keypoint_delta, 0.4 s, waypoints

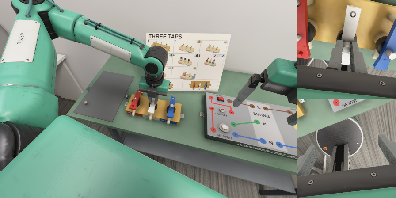R 286 260 166, 0 100 0, 90 0 -43, 110. L 20 446 336, 0 100 0, 97 0 -24, 14. Base. Head 25 52. Camera 548, 0 79 61, 100 0 0

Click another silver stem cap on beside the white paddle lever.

R500500500 L500510500494499501507499498 B500500500
